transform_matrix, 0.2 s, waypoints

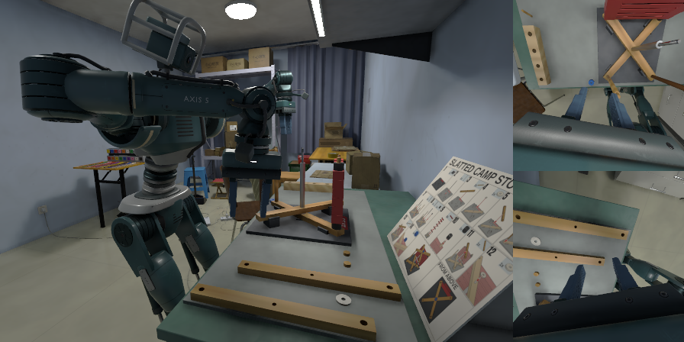R 436 -317 199, -11 1 -99, -91 -40 10, 50. L 399 256 333, 6 -2 -100, -25 -97 0, 41. Base. Camera 607 -764 375, -31 93 -19, 95 31 -3
right matrix: 0.392 -0.913 -0.109 0.436 -0.918 -0.396 0.011 -0.317 -0.053 0.096 -0.994 0.199; gripper: 0.050
left matrix: 0.967 -0.247 0.060 0.399 -0.247 -0.969 -0.018 0.256 0.063 0.002 -0.998 0.333; gripper: 0.041
base: 0.000 0.000 0.000

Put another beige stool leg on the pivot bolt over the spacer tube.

right matrix: 0.748 -0.660 -0.067 0.462 -0.663 -0.748 -0.026 -0.330 -0.033 0.064 -0.997 0.149
left matrix: 0.969 -0.247 0.008 0.381 -0.247 -0.969 -0.002 0.279 0.008 0.000 -1.000 0.337
